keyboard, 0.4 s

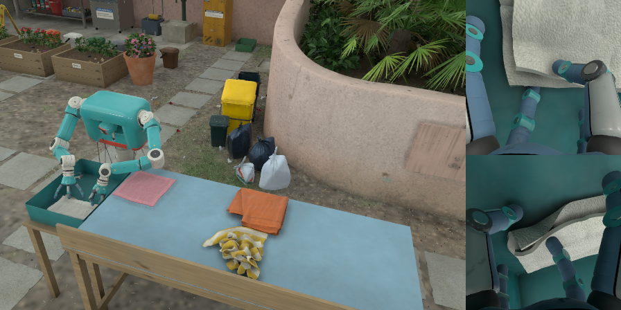R -897 1402 1647, 3 90 -43, 29 -41 -86, 36, tips 0 -36 123, 75 0 122, 0 13 123, -76 0 122. L -720 1405 1594, -26 90 -34, -73 -42 -54, 23, tips 0 22 123, 75 0 122, 0 -15 130, -75 0 122. Base. Camera 2095, 3 54 84, 100 -5 0

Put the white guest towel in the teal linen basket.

R> d1 w9 L> d4 r1 w8 z2 middle 0 -1 0
